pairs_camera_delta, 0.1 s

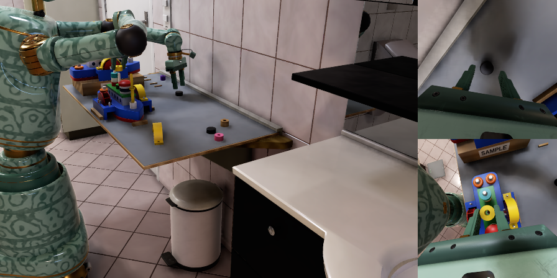R -359 -291 1564, -27 63 73, 85 -20 49, 30. L -139 -251 1821, 10 93 35, -46 35 -82, 53. Base. Camera 1331, 2 -91 -40

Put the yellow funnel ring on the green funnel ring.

R: position x=+1 y=+10 z=+5 grip=-2 | L: position x=+0 y=+17 z=+8 | base forward=+0 left=+0 turn_left=+0.0
